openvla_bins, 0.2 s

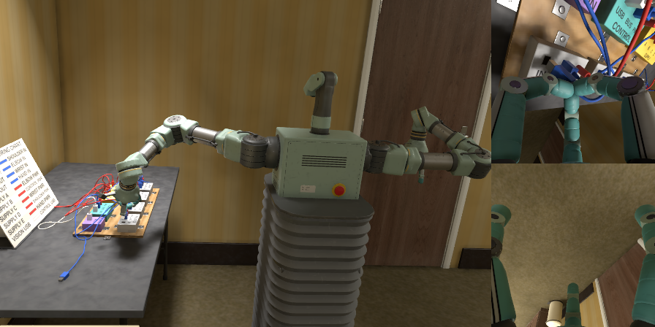R 690 44 1646, -7 96 27, -9 -28 96, 142, tips 0 -82 147, 71 41 147, -71 41 147. L -467 173 1528, -28 64 72, -82 -55 17, 1, tips 0 8 133, 6 -4 130, -8 -7 133. Base. Camera 719, 7 -96 -27

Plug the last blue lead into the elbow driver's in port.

128 128 128 128 128 128 255 128 128 128 128 128 128 128 128 128 128 132 129 129 127 131 0 128 128 128 128 128 128 128 128 128 128 128 128
